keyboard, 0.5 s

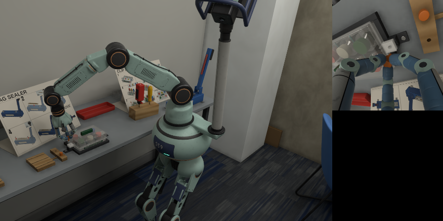R -428 835 1376, 17 96 22, -98 15 14, 8, tips 0 -11 145, 10 6 145, -11 7 146. Base. Camera 920, 4 43 90, 100 -8 0

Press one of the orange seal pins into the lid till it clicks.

> d2 f10 w2 z7 thumb 0 -8 7 index 7 4 10 middle -7 4 11
